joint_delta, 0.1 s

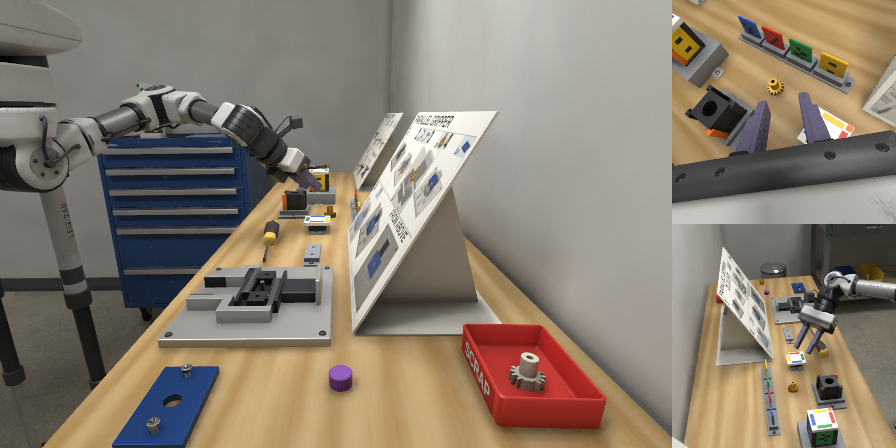R joints -85 107 89 123 126 85 -98, 712 287 902, 45 62 -64, 81 -58 1, 34. Torso joints 504. Base. Camera 936 -595 1065, -18 94 -28, 98 18 -1

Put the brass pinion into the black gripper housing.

R491480527450526464529500 B500500500
